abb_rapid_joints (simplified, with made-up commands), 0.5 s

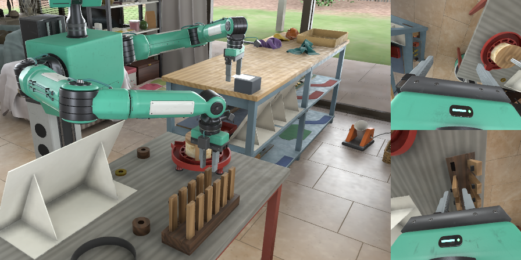R joints 96 29 -101 79 -83 83 -34, 690 -163 164, 0 0 -100, 99 -13 0, 32. L joints 97 62 -79 102 97 -106 41, 559 377 304, 0 -1 -100, 0 -100 1, 110. Torso joints 582. Base. Camera 1111 -1149 768, -39 82 -41, 90 44 2
T_ROB_R: MoveAbsJ [96.4,29.0,-101.4,78.8,-83.1,82.8,-33.6], v10, fine, tool0;
T_ROB_R: g_MoveTo 32.0;
T_ROB_L: MoveAbsJ [96.9,62.3,-78.9,101.8,97.0,-105.5,40.8], v10, fine, tool0;
T_ROB_L: g_MoveTo 110.0;
Set_torso [581.5];
Set_base [0.0,0.0,0.0];

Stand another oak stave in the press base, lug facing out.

T_ROB_R: MoveAbsJ [95.3,29.0,-101.8,78.8,-84.0,81.7,-33.5], v30, fine, tool0;
